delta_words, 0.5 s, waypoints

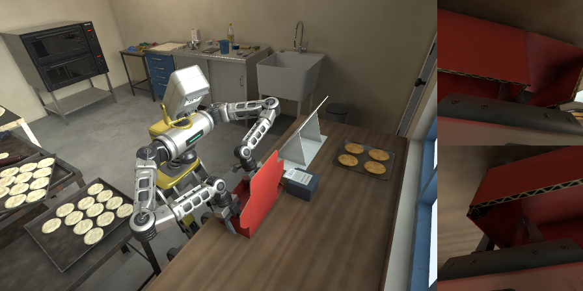R 4 835 609, 34 91 -24, 58 0 81, 54. L 135 834 804, 41 87 -29, 60 -1 80, 3. Base. Camera 865, -5 57 82, 100 9 0

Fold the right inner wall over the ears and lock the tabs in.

R up 1 near 1 tipaway 0 close 47 L down 1 tipaway 1 close 3 B500500500
